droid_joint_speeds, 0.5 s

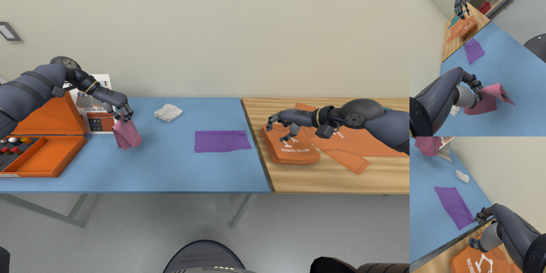R joints 92 86 -89 121 90 -43 2, 491 -298 164, 17 12 -98, 81 54 21, 43, tips 15 18 124, 24 76 126, 6 76 126, -10 40 66, -22 39 60. L joints 94 48 -87 60 123 -88 -76, 598 316 169, 0 4 -100, -2 100 4, 0, tips 16 -42 123, 24 -57 125, 6 -57 124, -10 -43 56, -22 -42 51. Torso joints 619. Base. Head -3 46. Camera 131 -4 532, 70 -4 -72, -5 -100 0

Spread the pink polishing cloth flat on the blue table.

[-0.02, 0.00, -0.01, 0.00, -0.01, 0.02, 0.00, 0.55, 0.000, 0.000, 0.000, 0.000, 0.000, 0.000, 0.000, 0.000, 0.000, 0.000, 0.000, 0.000, 0.000, 0.000, 0.000, -0.01, 0.12, 0.04, -0.11, -0.07, -0.14, -0.15, 1.00, 0.000, 0.000, 0.000, 0.000, 0.000, 0.000, 0.000, 0.000, 0.000, 0.000, 0.000, 0.000, 0.000, 0.000, 0.000, 0.009, 0.000, 0.000, 0.000, 0.00, 0.00]
